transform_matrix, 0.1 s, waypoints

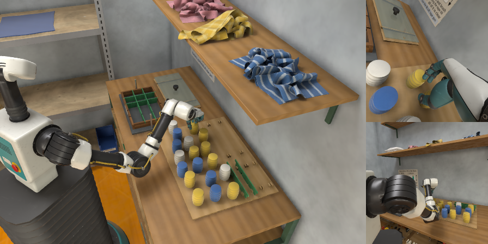R 631 -369 107, 12 1 -99, 99 11 12, 34, tips 15 22 125, 24 71 126, 7 71 125, -10 40 66, -21 39 59. Base. Camera -374 -944 1116, 64 40 -65, 53 -85 0
matrix: -0.115 0.987 0.117 0.631 0.993 0.114 0.012 -0.369 -0.001 0.117 -0.993 0.107; gripper: 0.034; thumb: 0.015 0.022 0.125; index: 0.024 0.071 0.126; middle: 0.007 0.071 0.125; ring: -0.010 0.040 0.066; little: -0.021 0.039 0.059
base: 0.000 0.000 0.000

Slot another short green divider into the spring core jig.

matrix: 0.026 0.993 0.112 0.613 1.000 -0.025 -0.006 -0.425 -0.003 0.112 -0.994 0.106; gripper: 0.033; thumb: 0.015 0.022 0.124; ring: -0.010 0.040 0.065
base: 0.000 0.001 -0.001
